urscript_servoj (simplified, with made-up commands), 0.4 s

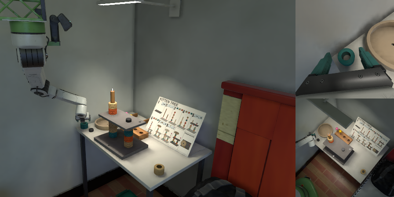R joints -96 53 108 65 -1 -51 83, 606 542 799, 14 75 -64, 98 -18 0, 82. Torso joints 594. Base. Camera 426 -1164 1541, 38 87 -31, 92 -39 4
servoj([-1.6832, 0.9336, 1.8781, 1.1270, -0.0119, -0.8840, 1.4535])
rq_move(33)
set_torso([0.594])
set_base([0.000, 0.000, 0.0000])

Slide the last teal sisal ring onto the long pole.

servoj([-1.6188, 0.9066, 1.8461, 0.9970, 0.0046, -0.8103, 1.4383])
